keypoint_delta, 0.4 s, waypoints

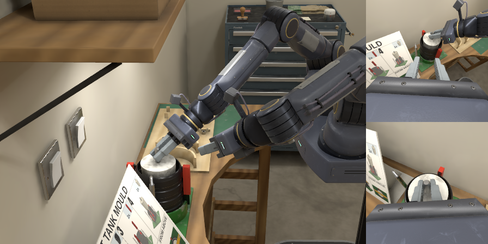R -97 658 1094, -74 58 -35, -43 0 90, 15. L 45 533 916, -58 57 58, 71 0 71, 34. Base. Camera 1662, -2 45 89, 100 3 0

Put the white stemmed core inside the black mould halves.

R501506500493499513506499485 L500500500500500500500500500 B500500500
